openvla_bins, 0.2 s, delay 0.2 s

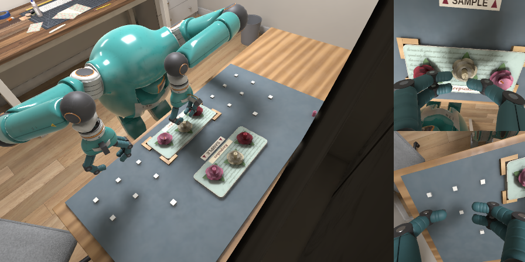R -249 97 710, 6 64 77, 78 -51 36, 40, tips 0 -29 130, 12 28 130, -12 28 130. L -44 -48 885, 7 63 77, -63 63 -45, 22, tips 0 20 129, 12 -19 130, -12 -19 131. Base. Camera 715, -7 -64 -77

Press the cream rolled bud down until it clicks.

128 128 128 128 128 128 83 128 128 128 128 128 128 128 128 128 129 131 132 128 128 128 45 128 128 128 128 128 128 128 128 128 128 128 128
